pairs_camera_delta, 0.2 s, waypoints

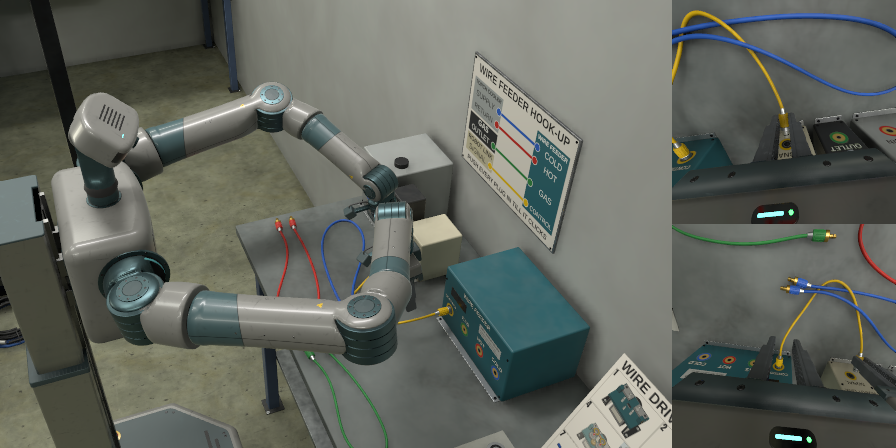R 164 176 1723, 17 72 67, -37 -59 72, 32. L 144 89 1941, 16 72 68, -37 -59 71, 17. Base. Camera 1364, 0 -77 -63

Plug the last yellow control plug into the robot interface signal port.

R: position x=+0 y=+0 z=+0 rotation rx=+0.0 ry=+0.2 rz=-0.3 | L: position x=+4 y=-1 z=-1 rotation rx=-5.7 ry=-9.1 rz=+10.9 grip=-17 | base forward=+0 left=+0 turn_left=+0.0
